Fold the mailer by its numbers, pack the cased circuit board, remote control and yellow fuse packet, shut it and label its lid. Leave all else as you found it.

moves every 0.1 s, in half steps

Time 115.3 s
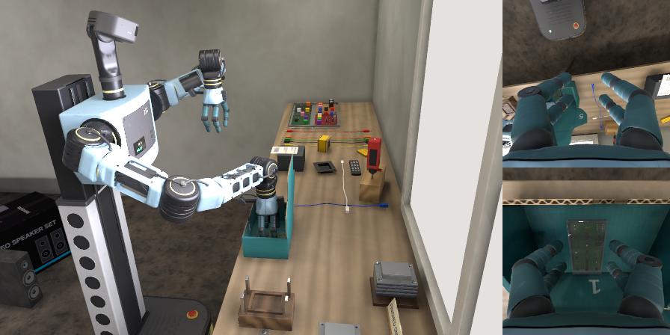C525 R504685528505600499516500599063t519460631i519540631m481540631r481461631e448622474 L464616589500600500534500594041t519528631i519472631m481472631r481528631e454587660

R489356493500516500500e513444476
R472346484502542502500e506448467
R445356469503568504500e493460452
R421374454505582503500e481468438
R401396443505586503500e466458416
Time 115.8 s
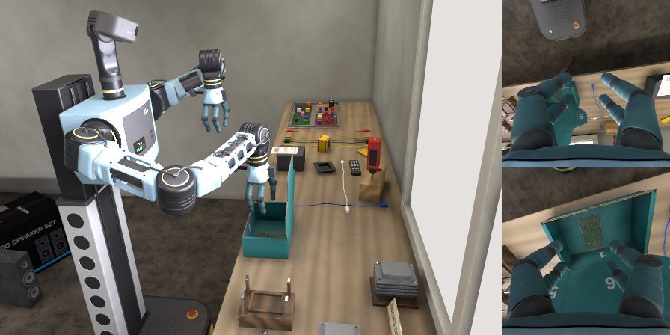C525 R498656525505600499546498589063t519460631i519540631m481540631r481461631e448613465 L464616590500600500534501594041t519528631i519472631m481472631r481528631e454587660

R386416433505588503500e452446402
R373436427503588506500e439438397
R364448422503590508500e426446401
R364448422503590508500e415460407
R367442425503590508500e410470417
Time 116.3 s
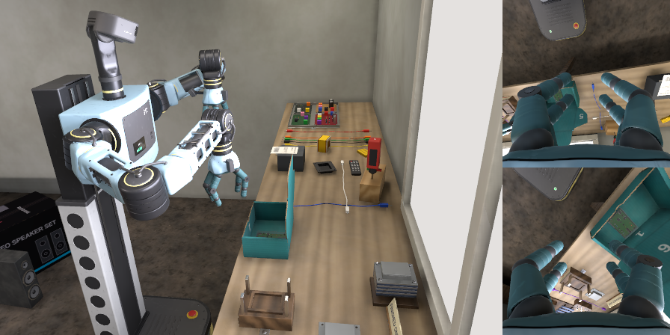C525 R475642511504600500587497550063t519460631i519540631m481540631r481461631e434602444 L464616589500600500534501594041t519528631i519472631m481472631r481528631e454587660

R371434429501590506500e407464428
R375426430501588506500e405462438
R400434445501572506500
R437458466501546506500
hold
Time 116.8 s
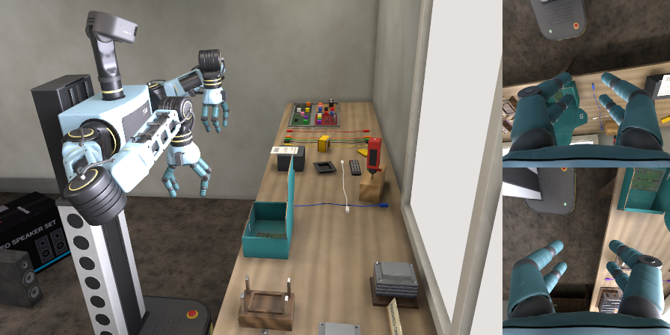C525 R450628497502600501600498490063t519460631i519540631m481540631r481461631e416595432 L464616589500600500534500594041t519528631i519472631m481472631r481528631e454587660

hold
R498498498498502502500
hold
hold
hold
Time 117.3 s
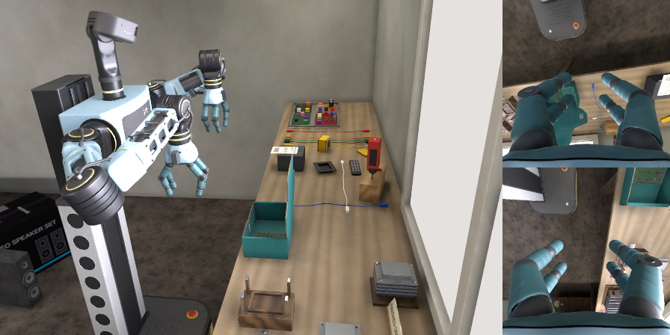C525 R449627496500600500599500487063t519460631i519540631m481540631r481461631e416595431 L464616589500600500534500594041t519528631i519472631m481472631r481528631e454587660

hold
B501501500
B504506500
B507513500
B511520500
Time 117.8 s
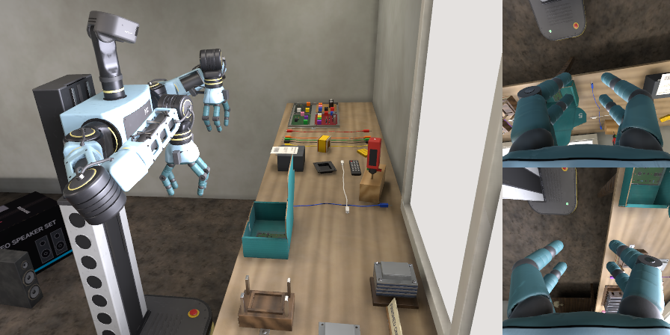C525 R450627498500600500599500487063t519460631i519540631m481540631r481461631e418595434 L465616591500600500534500594041t519528631i519472631m481472631r481528631e456587663

B515527500
B519534500
B522539500
B525544501
B528549501
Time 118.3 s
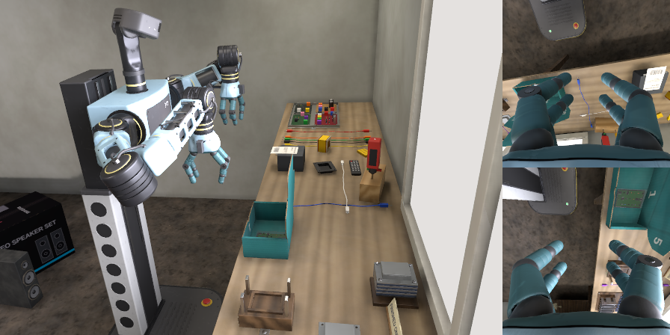C525 R464627515500600500599500487063t519460631i519540631m481540631r481461631e431595451 L479616608500600500534500594041t519528631i519472631m481472631r481528631e470587679

B530553500
B532556500
B533559500
B535561501
B535562501
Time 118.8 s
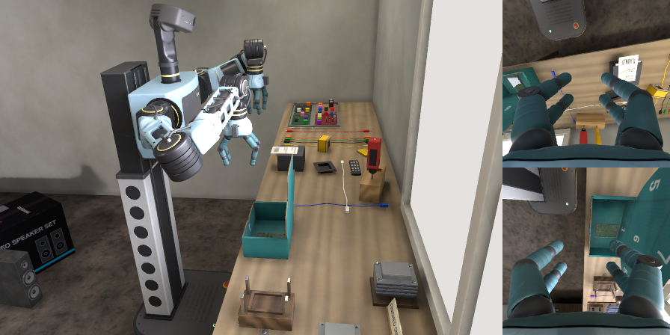C525 R484627540500600500599500487063t519460631i519540631m481540631r481461631e454595478 L499616633500600500534500594041t519528631i519472631m481472631r481528631e492587707

B535562500
B535562500
B535561500
B534559500
B532556500
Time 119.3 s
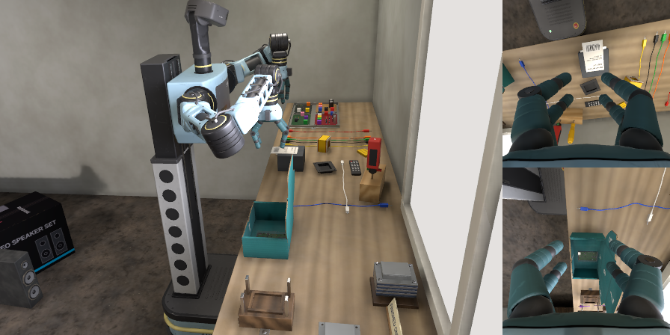C525 R509627570500600500599500487063t519460631i519540631m481540631r481461631e478595508 L524616663500600500533500594041t519528631i519472631m481472631r481528631e516587737

B529552501
B527548501
B525544500
B522538500
B518532500
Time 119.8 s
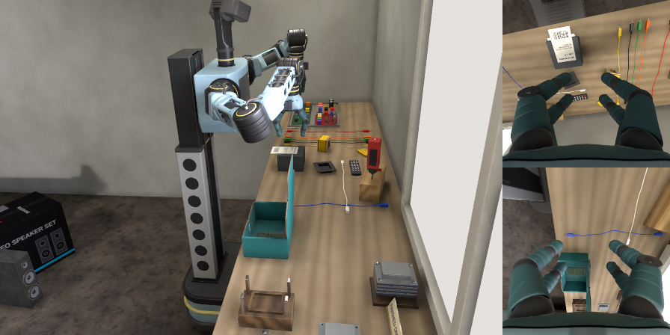C525 R528627594500600500599500487063t519460631i519540631m481540631r481461631e496595530 L543616687500600500533500594041t519528631i519472631m481472631r481528631e534587759

B514526500
B511520500
B507513500
B503506500
hold
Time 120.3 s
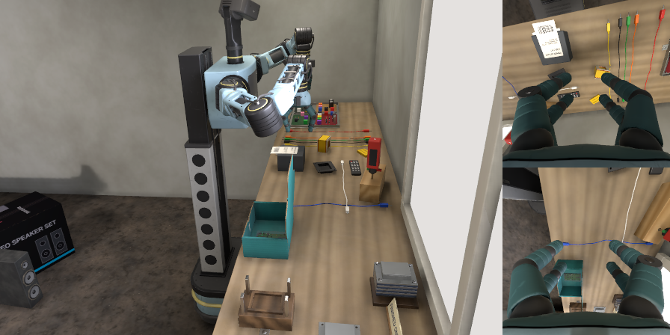C525 R536627604500600500599500487063t519460631i519540631m481540631r481461631e503595539 L551616697500600499533501594041t519528631i519472631m481472631r481528631e541587768

hold
R534530524t500505500i500495500m500495500r500505500
R572558551
R603582573500500498500t500503500i500495500m500495500r500505500
R612590580t500512498i500481497m500481497r500519497
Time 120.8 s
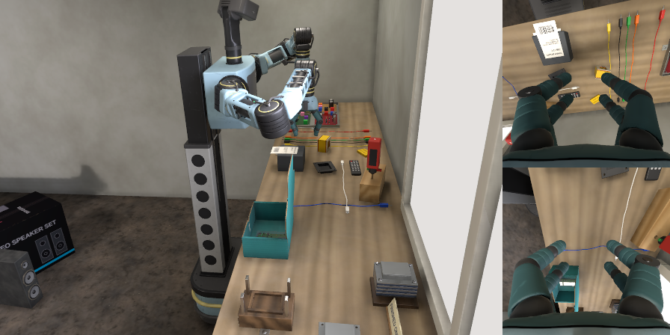C525 R543633608499600500599501487055t519464631i519536631m481536631r481464631e512599544 L550616697500600500533500594041t519528631i519472631m481472631r481528631e541587768

R612592581t500501500i500499500m500499500r500501500
R610588582501500494500r500497500
R614580583i500508501r500492501
R621568586
R625554590499500494500e570512612
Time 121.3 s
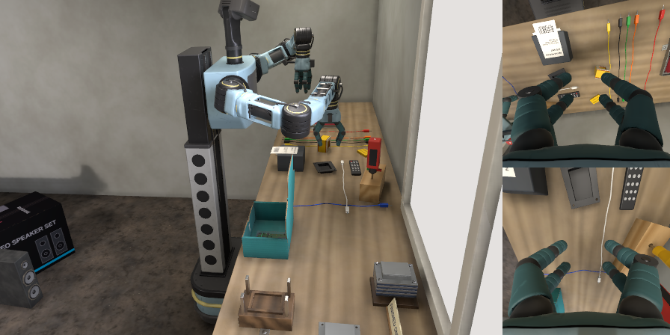C525 R570652627500600500599500487052t519466631i519534631m481534631r481466631e530606562 L550616697500600500533500594041t519528631i519472631m481472631r481528631e541587768

R625546590e566504624
R619560585501500492500e553506624
R607582576e539520624
R589612562
R569622547501500494500
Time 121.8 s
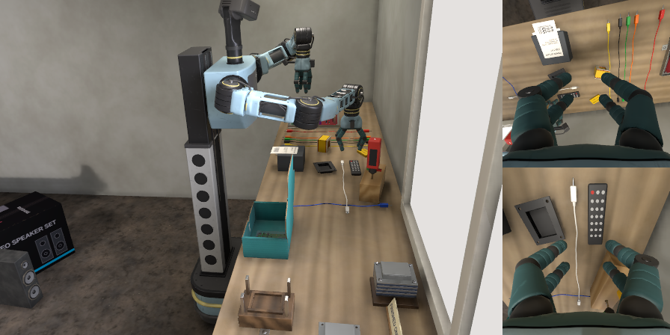C525 R592665643501600499599499487053t519466631i519534631m481534631r481466631e541610588 L551616697500600500533500594041t519528631i519472631m481472631r481528631e541587768

R540594529
R518552512
hold
hold
hold
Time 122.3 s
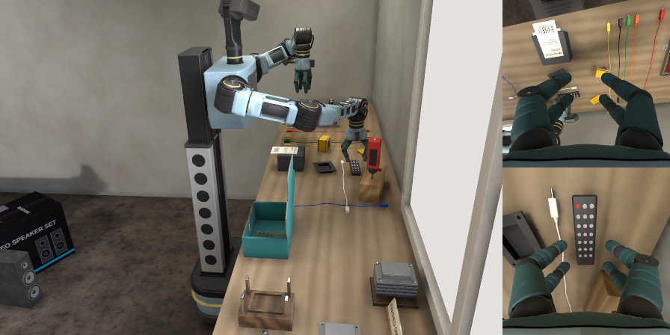C525 R599679648503600500599497487053t519466631i519534631m481534631r481466631e541614597 L550616697500600500533500594041t519528631i519472631m481472631r481528631e541587768

R498500500500500498500
R498498500
hold
R498510498
R495532497
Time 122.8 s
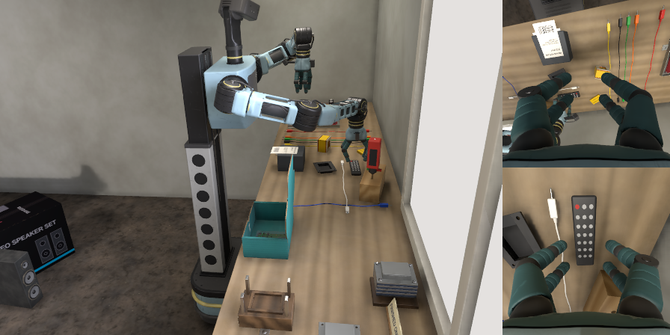C525 R599680648504600499599496487053t519466631i519534631m481534631r481466631e541614597 L551616697500600500533500594041t519528631i519472631m481472631r481528631e541587768

R494548499
R496554499
R496546499
R498534498
R498520498
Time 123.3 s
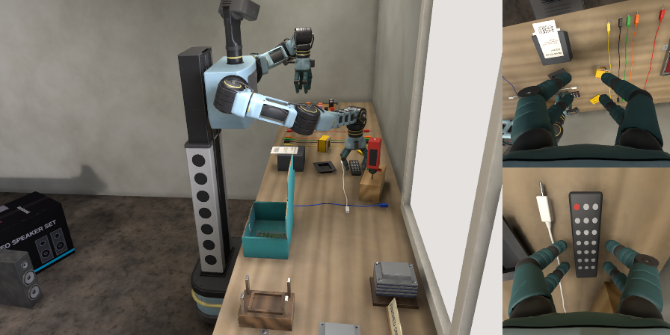C525 R599690648504600499599496487053t519466631i519534631m481534631r481466631e540619599 L551616697500600500533500594041t519528631i519472631m481472631r481528631e541587768

hold
hold
hold
hold
Rt500505500i500495500m500495500r500505500
hold
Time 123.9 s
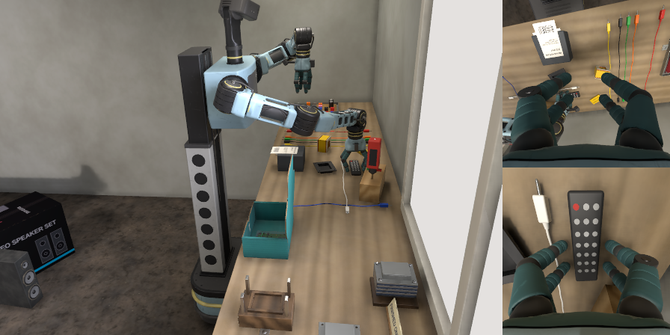C525 R599691648504600499599496487048t519468631i519533631m481533631r481468631e539619600 L551616697500600500533500594041t519528631i519472631m481472631r481528631e541587768

Rt500505500i500495500m500495500r500505500
Rt500505500i500495500m500495500r500505500
Rt500505500i500495500m500495500r500505500
Rt500505500i500495500m500495500r500505500
Rt499500500i500498500m500494500r500506500
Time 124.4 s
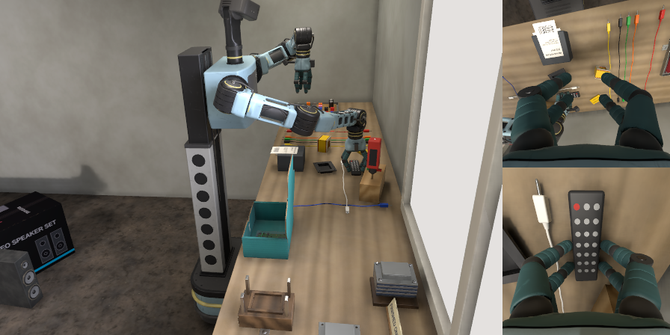C525 R599691648504600499599496487037t519474631i519527632m481527632r481473632e539619600 L551616697500600500533500594041t519528631i519472631m481472631r481528631e541587768

Rt500502499i500495499m500495499r500505499
Rt500507498i500488497m500489497r500510497
Rt500512497i500483495m500483495r500516495
Ri500483495m500483495r500517495
Rr500517495
Rm500483495
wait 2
R498490498t500518494i500472489m500472489r500528489 L537534493500514500500t500512500i500488500m500488500r500512500
R496476499t500528488i500459478m500459478r500541478 L575570490500528500500t500521500i500478500m500478500r500521500
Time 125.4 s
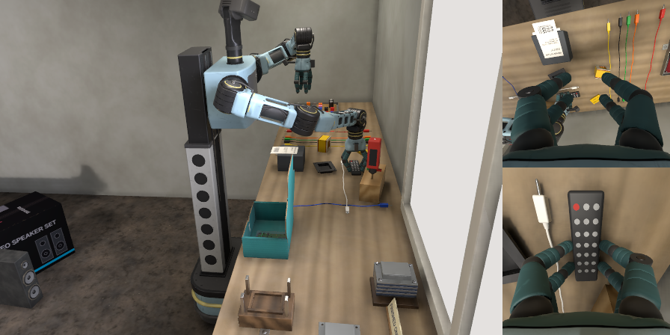C525 R599691648504600499599496487034t518475631i519526631m481525631r481475631e539619600 L552617697500600500535501594045t519531631i519470631m481470631r481530631e541588768

R498450498t500529487i500457476m500457476r500543476 L607600485500538500500
R498432498m500457475 L617610486500542498500
R498442498 L617612486501544496500
R496464499r500542476 L617610486501544496500i500498500e530538466
L621606485501544496500e533530459
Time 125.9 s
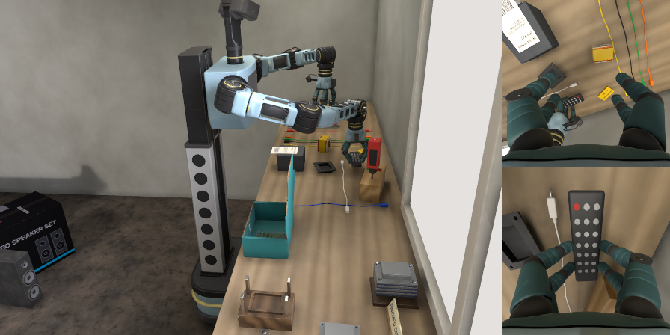C525 R599681648504600499599496487033t518476630i519525631m481525631r481476631e540616596 L576639694498600500560501580083t519549631i519450631m481451631r481549631e546597763

L627600485499544496500r500501500
L633592484499544496500
L637584483499544496500
L633588486501544496500
L625598485501544494500
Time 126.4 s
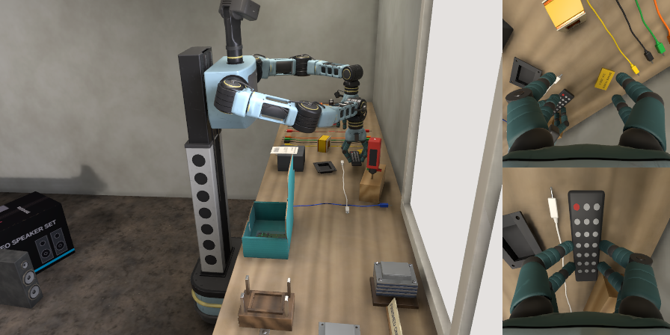C525 R599680648504600499599496487033t518476630i519525631m481525631r481476631e540615596 L604658691498600500582502557083t519549631i519450631m481450631r481549631e555603749

L605616488499544494500
L580624491499542494500
L548594495501530496500
L522552497501516496500
hold
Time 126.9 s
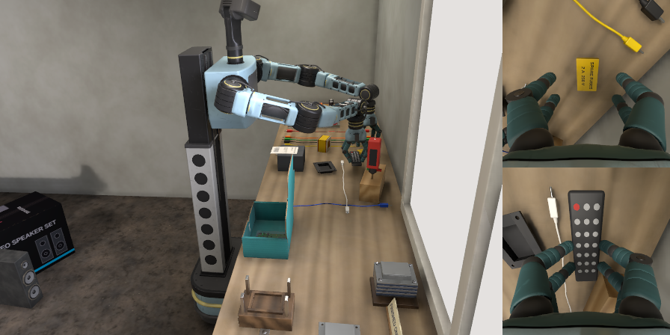C525 R599680648504600499599496487033t518476630i519525631m481525631r481476631e540615596 L619678689498600500594502535083t519549631i519450631m481450631r481549631e559611734

hold
hold
hold
L494520497t500495500i500505500m500505500r500496500
L491542495
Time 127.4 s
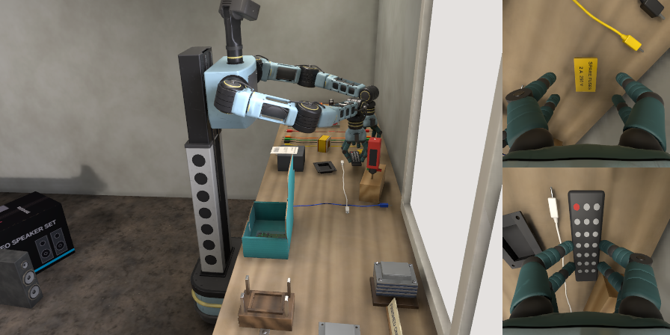C525 R599680648504600499599496487033t518476630i519525631m481525631r481476631e540615596 L620680689500600500594500534083t519549631i519450631m481450631r481549631e559612734

L491556495t500495500i500505500r500496500
L494554497t500495500i500505500m500505500r500496500
L495540497t500495500i500505500m500505500r500496500
L496526499t500495500i500505500m500505500r500496500
L498512500t500495500i500505500m500505500r500496500
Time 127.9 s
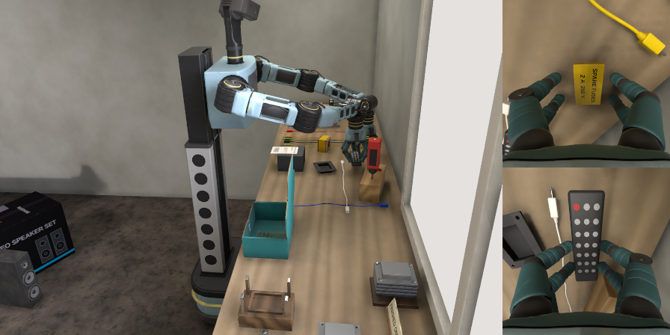C525 R599680648504600499599496487033t518476630i519525631m481525631r481476631e540615596 L619690688500600500594500534066t519540631i519458631m481458631r481543631e558616731

Lt500495500i500505500m500505500r500496500
Lt500495500i500505500m500505500r500496500
Lt500495500i500505500m500505500r500495500
Lt500495500i500505500m500505500r500495500
Lt500495500i500505500m500505500r500495500
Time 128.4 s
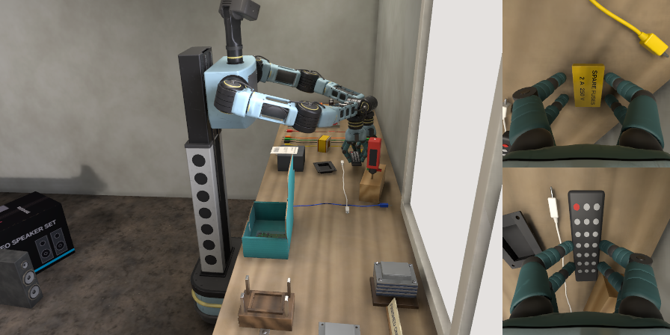C525 R599680648504600499599496487033t518476630i519525631m481525631r481476631e540615596 L619691689500600500594500534053t519533631i519464631m481464631r481538631e558617731

Lt500495500i500505500m500505500r500495500
Lt500495500i500505500m500505500r500495500
Lt500495500i500505500m500505500r500495500
Lt500495500i500505500m500505500r500495500
Lt500499500i500501500m500505500r500495500
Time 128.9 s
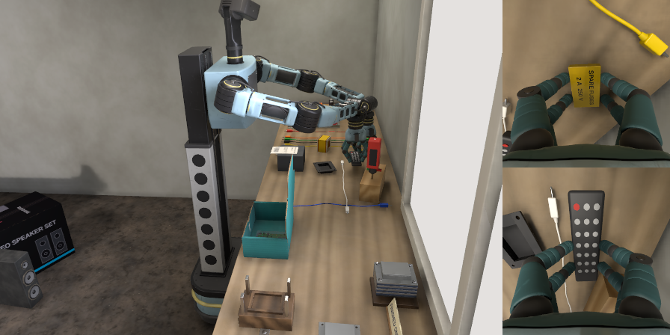C525 R599680648504600499599496487033t518476630i519525631m481525631r481476631e540615596 L619691689500600500594500534040t519526631i519470631m481471631r481531631e558617731

Lm500506500r500494500
Lm500501500r500498500
Lt500494498i500508498m500507498r500494498
Lt500490497i500514496m500513496r500487496
Lt500487496i500519495m500518494r500483495
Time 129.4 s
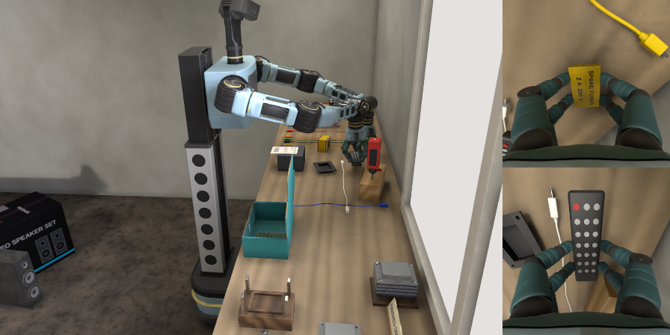C525 R599680648504600499599496487033t518476630i519525631m481525631r481476631e540615596 L619691689500600500594500534037t519525631i519472631m481474631r481527631e558617731

R489472491e504484483 L496494499
R471426480500502500500e503468451 L496484499m500517495e504488499
R448390463500502502500e497456420 L498464498i500517496
R422378444 L498438498
R404386430501502504500 L488408502500506500500
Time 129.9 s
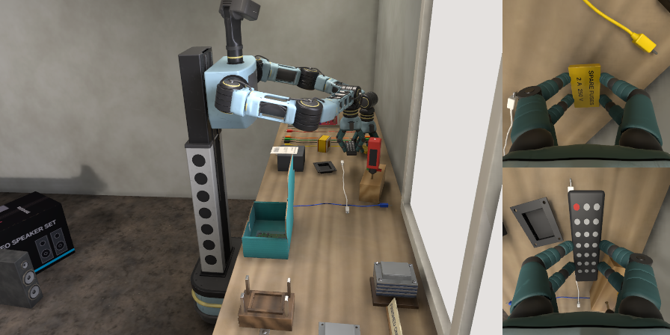C525 R590663642504600500599496486033t518476630i519525631m481525631r481476631e540609585 L619685688500600500594500534036t519524630i519472631m481474631r481527631e559614732

R390398420 L471386508500516500500
R381414415 L448378519500522500500
R373432411499502504500 L425382528500526500500
R370442409 L404394537500528500500e468454591
R370442409499502506500e419478398 L389410542500530502500e457460595
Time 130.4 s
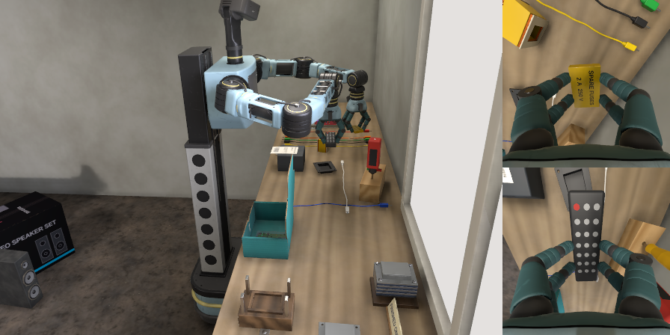C525 R566647624504600500599496485033t518476630i519525631m481525631r481476631e529605560 L606661693502600500598498518036t519524630i519472631m481474631r481527631e555605748

R372434409e412470405 L379422545501530504500
R375426412499502506500e405462412 L373432548501530504500
R379418416t500528488i499457475m499457474r499542475 L370442550501530504500
R382412417499502506500 L366452551500530502500
R404426432 L364468551501530504500
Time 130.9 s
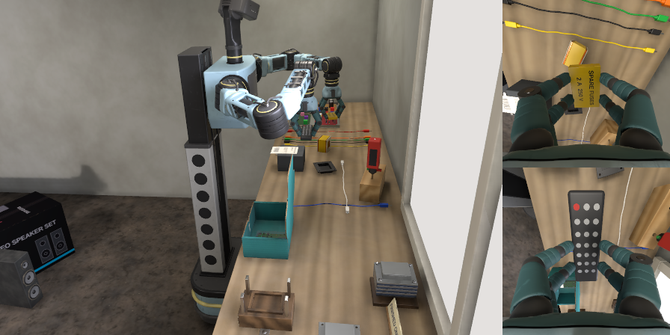C525 R541631606502600501599498484033t518476630i519525631m481525631r481476631e508598542 L580648703502600500600498496036t519524630i519472631m481474631r481527631e542598767

R440454458 L362480551500530502500
L383492544501524504500
R491494495 L427498528
hold
hold
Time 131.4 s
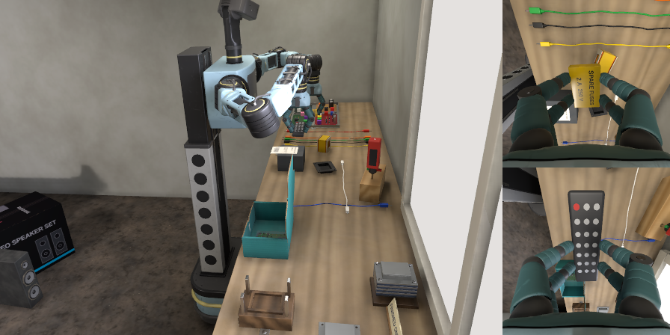C525 R536627603500600500599500484033t518476630i519525631m481525631r481476631e501595538 L562647710501600500599499484036t519524630i519472631m481474631r481527631e528597778

hold
hold
L496500501
hold
hold
R498498502
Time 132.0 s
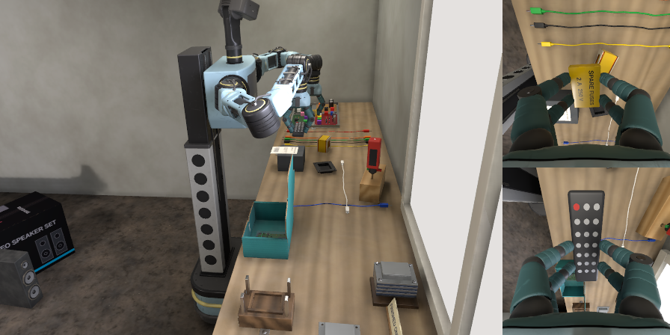C525 R536627603500600500599500484033t518476630i519525631m481525631r481476631e501595538 L562647710500600500599500484036t519524630i519472631m481474631r481527631e528597778

hold
hold
hold
R498500500
B498497500
B495492500
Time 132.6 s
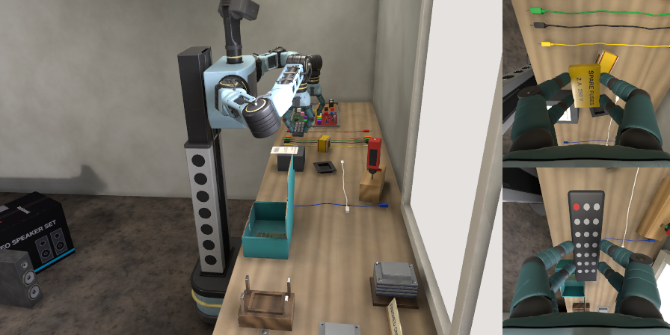C525 R536627603500600500599500484033t518476630i519525631m481525631r481476631e501595538 L562647710500600500599500484036t519524630i519472631m481474631r481527631e528597777

Lt500489498 B492485500
B488478500
B485471500
B481465500
B478460500
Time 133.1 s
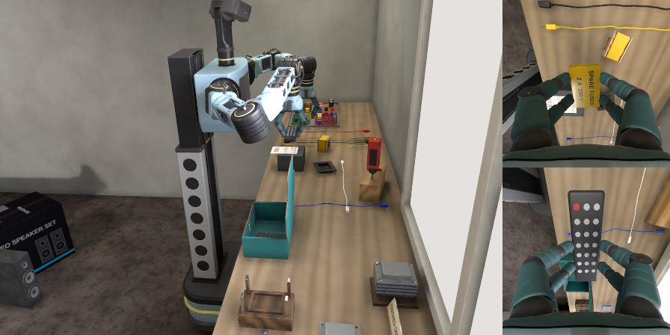C525 R527627591500600500599500484033t518476630i519525631m481525631r481476631e492595526 L553647698500600500599500484036t519524631i519472631m481474631r481527631e519597766

L498498498 B476456500
B474452500
B471447499
B469444499
B468441500
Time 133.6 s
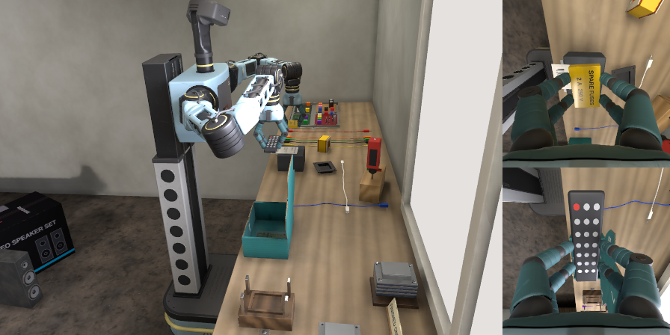C525 R510627570500600500599500484033t518476630i519525631m481525631r481476631e473595502 L537647677500600500599500484036t519524631i519472631m481474631r481527631e500597742

B467439500
B466437500
B465437500
B465436500
B466437500
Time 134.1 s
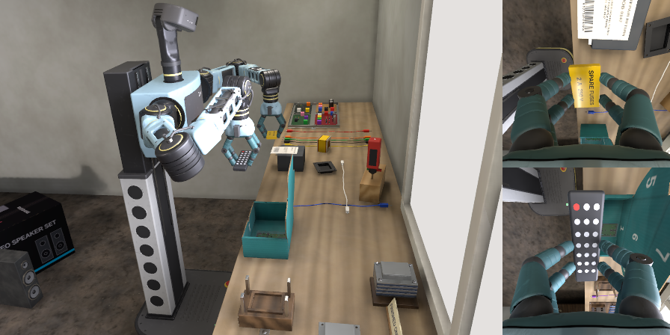C525 R484627536500600500599500484033t518476630i519525631m481525631r481476631e450595472 L510647643500600500599500484036t519524631i519472631m481474631r481527631e476597711

B466438500
Ri499457475m499457474r499542475 B467440500
Rt500527489i499457475m499457474r499542475 B469443499
Ri499457475m499457474r499542475 B471446499
Ri499457475m499457474r499542475 B472450500
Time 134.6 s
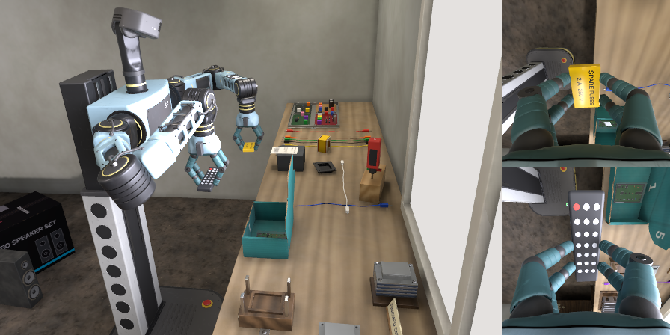C525 R461627507500600500599500483033t518476630i519525631m481525631r481476631e427595443 L488647614500600500599500484036t519524631i519472631m481474631r481527631e454597682

Ri499457476m499457475r499542475 B475454500
Ri499457476m499457475r499542475 B478459500
Ri499457475m499457474r499542475 B480464500
Ri499457475m499457474r499542475 B483469500
Ri499457475m499457474r499542475 B486475500
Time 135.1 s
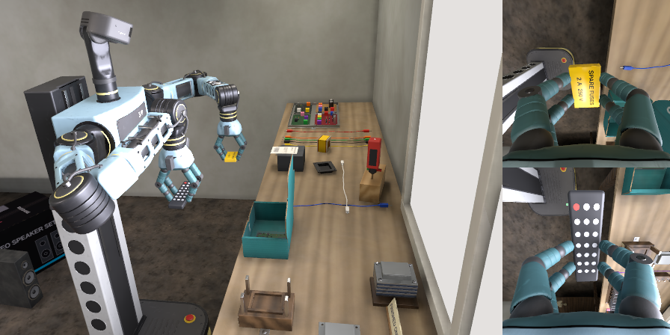C525 R446627488500600500599500483033t518476630i519525631m481525631r481476631e412595424 L473647595500600500599500484036t519524631i519472631m481474631r481527631e439597663

Ri499457476m499457475r499542475 B490482500
Ri499457476m499457475r499542475 B494488500
Ri499457475m499457474r499542475
Ri499457475m499457474r499542475
Ri499457475m499457474r499542475
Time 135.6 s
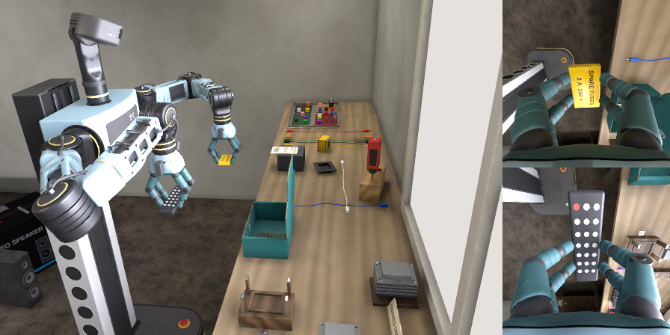C525 R442627483500600500599500483033t518476630i519525631m481525631r481476631e408595419 L469647590500600500599500484036t519524631i519472631m481474631r481527631e435597658

Ri499457475m499457474r499542475
Ri499457475m499457474r499542475
Ri499457475m499457474r499542475
Ri499457475m499457474r499542475
Ri499457475m499457474r499542475
